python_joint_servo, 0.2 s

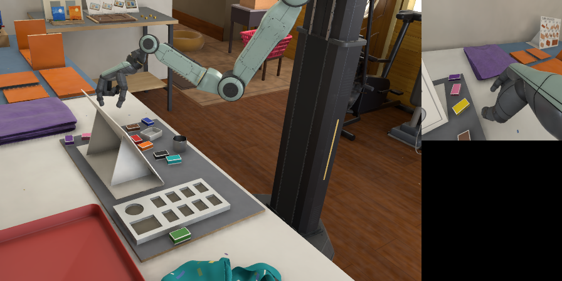R joints 38 21 97 18 -80 17, 638 -294 95, 26 36 -90, 74 -67 -5, 30, tips 20 22 148, 20 90 150, 8 52 90, -14 48 79. Torso joints 584. Base. Camera 1016 1057 689, -46 -75 -47, -87 49 6
arm.servo_j([0.660, 0.364, 1.697, 0.318, -1.402, 0.291])
arm.gripper.move(0.030)
arm.move_thumb(0.020, 0.022, 0.148)
arm.move_index(0.020, 0.090, 0.150)
arm.move_middle(0.008, 0.052, 0.090)
arm.move_ring(-0.014, 0.048, 0.079)
torso.move(0.584)
base.move(0.000, 0.000, 0.000)

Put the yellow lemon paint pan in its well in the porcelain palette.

arm.servo_j([0.675, 0.397, 1.627, 0.431, -1.420, 0.125])
arm.move_thumb(0.020, 0.021, 0.149)
arm.move_ring(-0.014, 0.048, 0.080)
